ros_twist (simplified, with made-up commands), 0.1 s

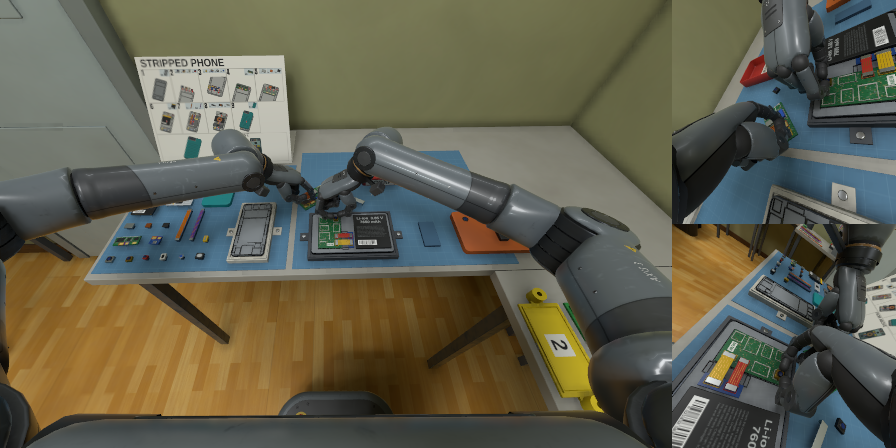R 556 -1 827, -10 -5 -99, 14 99 -6, 0, tips 16 35 108, 25 56 110, 6 45 64, -14 43 57. L 601 118 827, -4 5 -100, -64 77 6, 0, tips 35 -77 95, 29 -110 121, 6 -40 65, -13 -38 59. Base. Head 0 52. Camera 126 0 1339, 62 0 -78, -1 -100 0

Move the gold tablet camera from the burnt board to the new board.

right_twist: {linear: {x: 0.006, y: 0.002, z: -0.021}, angular: {x: 0.17, y: -0.35, z: 0.09}}
right_gripper: {position: 0.000}
right_thumb: {thumb_x: 0.000, thumb_y: 0.000, thumb_z: 0.000}
right_index: {index_x: 0.000, index_y: 0.000, index_z: 0.000}
right_middle: {middle_x: 0.000, middle_y: 0.000, middle_z: 0.000}
right_ring: {ring_x: 0.000, ring_y: 0.000, ring_z: 0.000}
left_twist: {linear: {x: 0.000, y: 0.000, z: 0.000}, angular: {x: 0.00, y: 0.00, z: 0.00}}
left_gripper: {position: 0.000}
left_thumb: {thumb_x: 0.000, thumb_y: 0.000, thumb_z: 0.000}
left_index: {index_x: 0.000, index_y: 0.000, index_z: 0.000}
left_middle: {middle_x: 0.000, middle_y: 0.000, middle_z: 0.000}
left_ring: {ring_x: 0.000, ring_y: 0.000, ring_z: 0.000}
cmd_vel: {linear: {x: 0.000, y: 0.000}, angular: {z: 0.00}}
head: {pan: 0.00, tilt: 0.00}
